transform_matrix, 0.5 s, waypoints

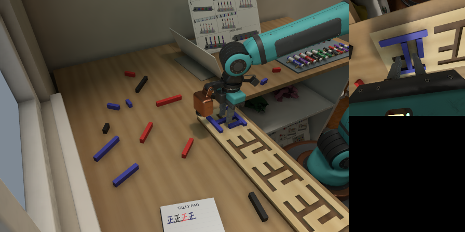R 421 356 45, 0 0 -100, -93 36 0, 30. Base. Camera 92 987 644, 51 -56 -66, -74 -67 -1
matrix: -0.360 -0.933 -0.003 0.421 -0.933 0.360 0.000 0.356 0.001 0.003 -1.000 0.045; gripper: 0.030
base: 0.000 0.000 0.000

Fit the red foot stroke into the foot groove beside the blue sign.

matrix: -0.360 -0.933 -0.003 0.522 -0.933 0.360 0.000 0.373 0.002 0.003 -1.000 0.083
